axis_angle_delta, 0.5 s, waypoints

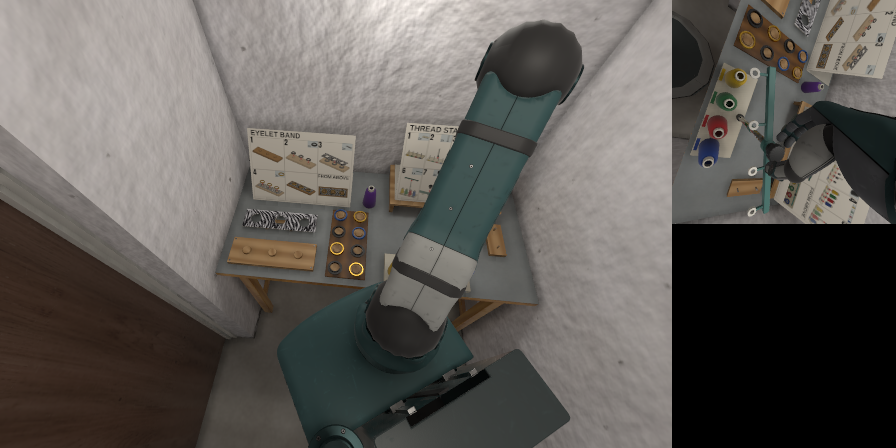R 279 -363 314, -35 -55 -76, 78 28 -56, 35, tips 15 22 124, 21 71 125, 4 72 126. Base. Camera 1 143 1073, 46 -23 -86, -44 -90 0

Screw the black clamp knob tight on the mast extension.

position: -0.7 0.2 0.0; rotation: 0.07 0.29 0.95 61.0; gripper: 2.7; thumb: 0.0 0.5 -0.1; index: 0.0 -0.3 0.0; middle: 0.0 -0.3 -0.1
base: 0.0 0.0 0.0
